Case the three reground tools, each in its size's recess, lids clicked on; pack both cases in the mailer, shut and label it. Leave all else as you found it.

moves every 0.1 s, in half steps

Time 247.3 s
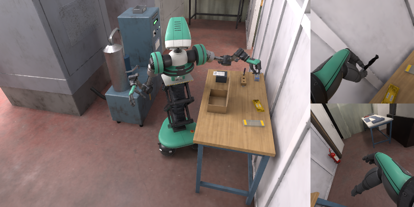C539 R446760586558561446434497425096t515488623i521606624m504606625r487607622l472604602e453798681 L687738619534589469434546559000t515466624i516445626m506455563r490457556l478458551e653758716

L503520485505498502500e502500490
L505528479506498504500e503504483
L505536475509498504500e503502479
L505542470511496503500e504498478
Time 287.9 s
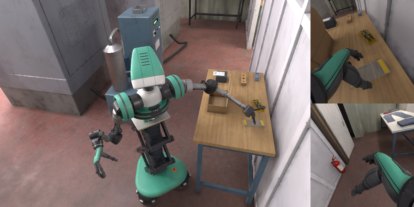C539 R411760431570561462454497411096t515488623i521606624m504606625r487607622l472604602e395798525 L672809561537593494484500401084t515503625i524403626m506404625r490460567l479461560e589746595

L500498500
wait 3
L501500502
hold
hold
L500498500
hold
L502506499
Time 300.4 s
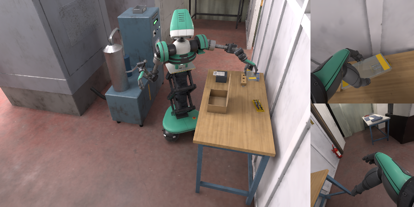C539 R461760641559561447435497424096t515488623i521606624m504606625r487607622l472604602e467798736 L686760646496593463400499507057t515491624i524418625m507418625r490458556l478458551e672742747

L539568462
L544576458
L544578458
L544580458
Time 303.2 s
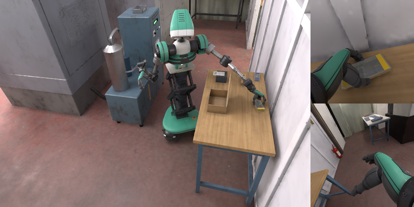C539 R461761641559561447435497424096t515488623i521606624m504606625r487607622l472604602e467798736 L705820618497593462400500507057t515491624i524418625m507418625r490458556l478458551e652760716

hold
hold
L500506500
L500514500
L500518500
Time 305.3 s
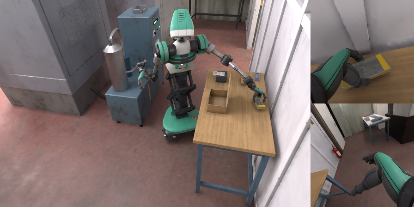C539 R461760641559561447435497424096t515488623i521606624m504606625r487607622l472604602e467798736 L706815619497593462400499507057t515491624i524419625m507418625r490458556l478458551e655759720

L498496501
hold
hold
hold
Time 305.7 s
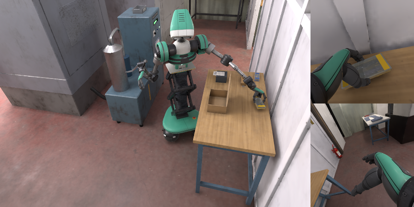C539 R461760641559561447435497424096t515488623i521606624m504606625r487607622l472604602e467798736 L706814619497593462400499507057t515491624i523418625m506418625r490457556l478458551e655759720

hold
L506472508
L511444517500502500500e527480527
L506414524500504500500e537472537
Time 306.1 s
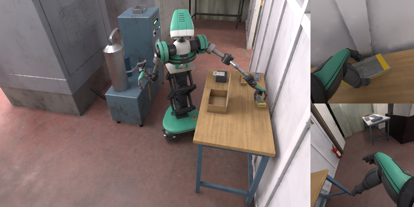C539 R462760640559561447435497424096t515488623i521606624m504606625r487607622l472604602e467798736 L707808621497593463400500508057t515491624i523418625m506418625r490457556l478458551e657758723

L491400527500506500500e537472542
L474394524500506500500e532474537
L461396520e524474530
L450398516500504500500e520476521
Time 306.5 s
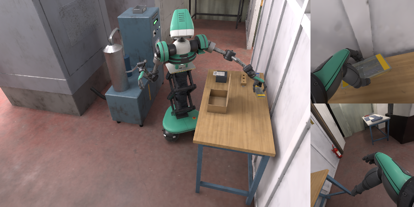C539 R462760641559561447435497424096t515488623i521606624m504606625r487607622l472604602e467798736 L701787626496593463401500511057t515491624i523418625m506418625r490457556l478458551e664752731

L445400515500504500500e514476515
L437406514501504502500e510478506
L434406511501504502500e506478499
L432410512e503480492
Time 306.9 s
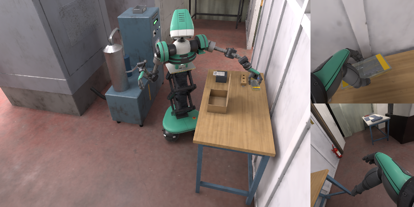C539 R461761641559561447435497424096t515488623i521606624m504606625r487607622l472604602e467798736 L690770628495593463401500514057t515491624i523418625m506418625r490457556l478458551e666748733

L429412511500504500500e500480487
L424414510e495482482
L420416510501504502500e492482475
L417418509e488480468
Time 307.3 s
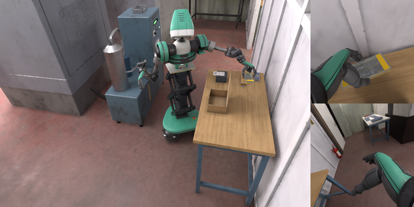C539 R461760641559561447435497424096t515488623i521606624m504606625r487607622l472604602e467798736 L673751631494593463401500516057t515491624i523418625m506418625r490457556l478458551e666744729

L414424508501504502500e485478463
L412428507500504500500
L410432508
L405436508500504500500e475472455
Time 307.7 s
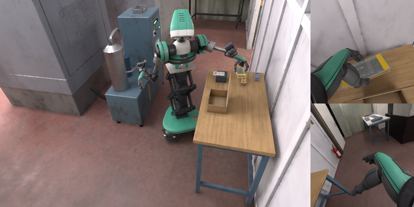C539 R461761641559561447435497424096t515488623i521606624m504606625r487607622l472604602e467798736 L655737632494593463402501518057t515491624i523418625m506418625r490457556l478458551e662740721

L400442506e483446466
L395454506501504502500e488424477
L394466507501506502500e486418482
L395490506e481438480
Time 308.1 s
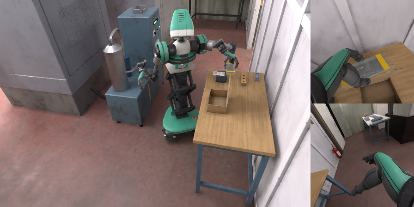C539 R461760641559561447435497424096t515488623i521606624m504606625r487607622l472604602e467798736 L633729633493593463402501521057t515491624i523418625m506418625r490457556l478458551e659726716

L399514504500506500500e478454480
L409546502500506500500e483472484
L426570500500506500500e489476492
L448588500e497488499
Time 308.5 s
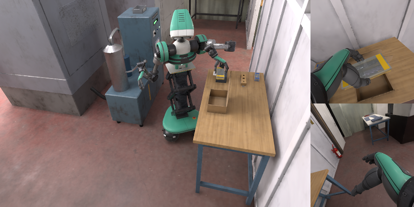C539 R461761641559561447435497424096t515488623i521606624m504606625r487607622l472604602e467798736 L617738633492593463403501524057t515491624i523418625m506418625r490457556l478458551e655719712

L469596500501504502500e503510501
L485602501e504530500
L493606499e508540503
L499604498500502500500e505544502
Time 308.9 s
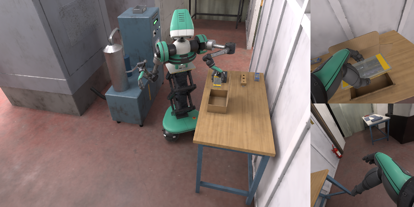C539 R461760641559561447435497424096t515488623i521606624m504606625r487607622l472604602e467798736 L612763633491593464403501526057t515491624i523418625m506418625r490457556l478458551e656724712

L504606498500504500500e508542507
L509604500e506542508
L511598499e503540505
L511584499500502500500e503540505
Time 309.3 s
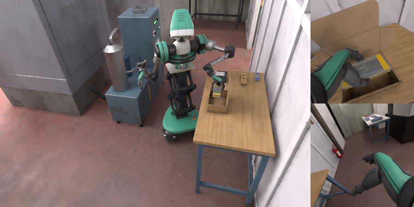C539 R461761641559561447435497424096t515488623i521606624m504606625r487607622l472604602e467798736 L613783633490593464404501528057t515491624i523418625m506418625r490457556l478458551e657733713

L509564500
L505532502
L501508502
hold
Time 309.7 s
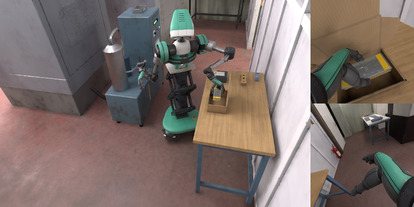C539 R461760641559561447435497424096t515488623i521606624m504606625r487607622l472604602e467798736 L615792632490593464404501528057t515491624i523418625m506418625r490457556l478458551e657738714

hold
hold
hold
L509522500500502496500
L517548498501502493500
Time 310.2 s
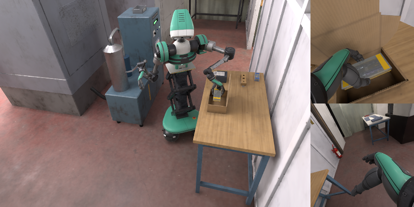C539 R461761641559561447435497424096t515488623i521606624m504606625r487607622l472604602e467798736 L616796632492593465404503529057t515491624i523418625m506418625r490457556l478458551e657738714

L519566497503502492500
L513568495502502495500
L506568499e489524497
L501562502499500498500e488522495
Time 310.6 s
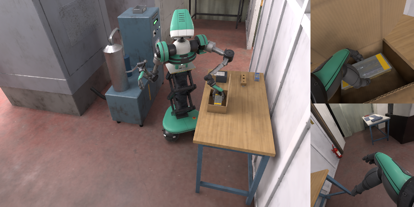C539 R461760640559561447435497424096t515488623i521606624m504606625r487607622l472604602e467798736 L618811632494594466405505530057t515491624i523418625m506418625r490457556l478458551e656744714

L499554503e488520495
L499548503e491522496
L500534500e491516496
L501522502e495510498
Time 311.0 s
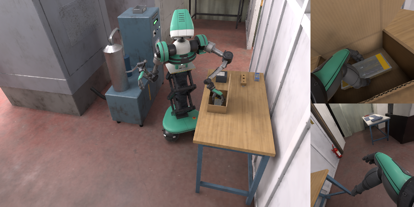C539 R461761641559561447435497424096t515488623i521606624m504606625r487607622l472604602e467798736 L618819632495594465405506530057t516491624i523418625m506418625r490457556l478458551e653748713

L501512502
L501512502
hold
hold
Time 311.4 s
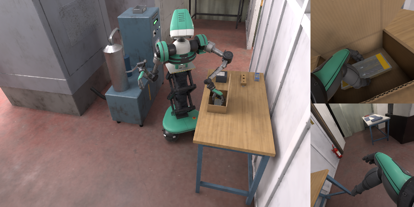C539 R461761641559561447435497424096t515488623i521606624m504606625r487607622l472604602e467798736 L618820632494593465405505530057t516490624i523418625m506418625r490457556l478458551e654748713

L501512502t501471495i499515498m500515496
Lt500490500i500505500m500505499
Lt500501500i500499500m500499500
Lt500501500i500499500m500499500
Lt500501500i500498500m500498500
